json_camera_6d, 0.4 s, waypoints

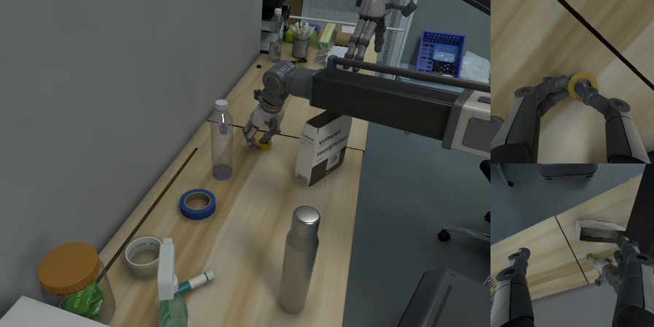R 283 -255 893, -2 80 60, -62 46 -64, 126, tips 0 -75 146, 12 74 147, -12 74 147. L 39 -65 1093, -18 56 81, 93 -17 32, 8, tips 0 12 143, 12 -13 145, -12 -13 145. Camera 628, 3 -80 -60
{"right": {"position": [0.283, -0.255, 0.893], "rotation": [0.783, 0.388, -0.485, -0.621, 0.457, -0.637], "gripper": 0.126, "thumb": [0.000, -0.075, 0.146], "index": [0.012, 0.074, 0.147], "middle": [-0.012, 0.074, 0.147]}, "left": {"position": [0.039, -0.065, 1.093], "rotation": [-0.319, -0.811, 0.490, 0.931, -0.171, 0.323], "gripper": 0.008, "thumb": [0.000, 0.012, 0.143], "index": [0.012, -0.013, 0.145], "middle": [-0.012, -0.013, 0.145]}}

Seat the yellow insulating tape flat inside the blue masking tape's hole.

{"right": {"position": [0.283, -0.254, 0.893], "rotation": [0.783, 0.389, -0.485, -0.621, 0.457, -0.637], "gripper": 0.126, "thumb": [0.000, -0.075, 0.146], "index": [0.012, 0.074, 0.147], "middle": [-0.012, 0.074, 0.147]}, "left": {"position": [0.039, -0.061, 1.097], "rotation": [-0.320, -0.811, 0.490, 0.931, -0.171, 0.323], "gripper": 0.016, "thumb": [0.000, 0.017, 0.146], "index": [0.012, -0.016, 0.147], "middle": [-0.012, -0.016, 0.147]}}
